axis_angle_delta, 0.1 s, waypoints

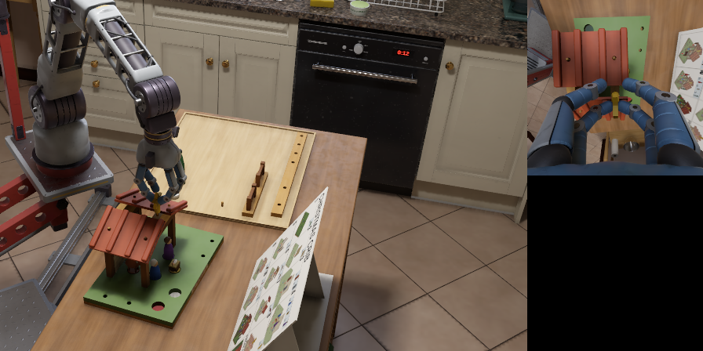R 325 -564 226, 0 0 -100, 62 -78 0, 21, tips 18 -19 147, 18 18 146, -18 10 144, -18 -10 144. Base. Camera -266 -1791 1253, 47 66 -58, 83 -55 5

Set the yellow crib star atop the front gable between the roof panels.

position: 0.0 0.0 -1.0; rotation: -0.49 0.11 -0.87 0.3; gripper: 2.1; thumb: 0.0 0.0 0.0; index: 0.0 0.0 0.0; middle: 0.0 -0.8 -0.4; ring: 0.0 0.8 -0.4
base: 0.0 0.0 0.0
